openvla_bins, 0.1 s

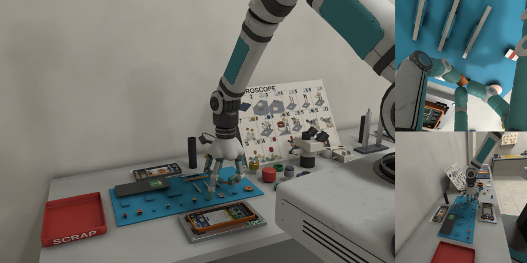R 87 157 1011, 3 96 29, 98 2 -18, 15, tips 0 -15 133, 104 -34 137, 9 13 133, -9 12 133, -103 -33 137. Base. Camera 501, -4 -95 -31

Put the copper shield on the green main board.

131 133 113 128 114 124 0 128 128 128 128 128 128 128 128 128 128 128 128 128 128 128 128 128 128
